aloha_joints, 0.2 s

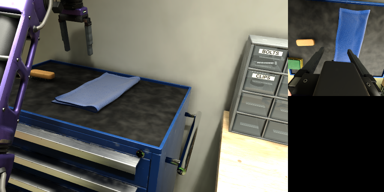R joints -19 37 6 50 -8 85 25, 610 214 1106, 16 -1 -99, -3 -100 1, 80. Torso joints 45. Camera -83 -247 1304, 88 27 -40, 33 -94 8
[-0.330, 0.649, 0.097, 0.866, -0.133, 1.488, 0.437, 1.00, 0.045]

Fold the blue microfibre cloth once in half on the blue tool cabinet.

[-0.322, 0.578, 0.114, 0.946, -0.092, 1.580, 0.447, 1.00, 0.045]
